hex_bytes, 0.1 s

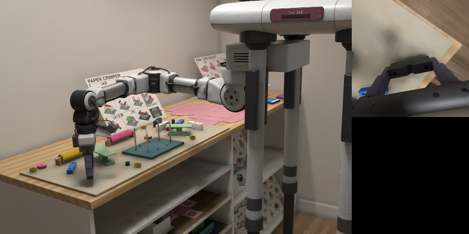R -299 462 1259, 0 100 0, 15 0 -99, 83. Base. Camera 1381, -1 23 97, 100 4 0

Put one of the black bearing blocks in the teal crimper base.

87372179B8017FAA01558800800800
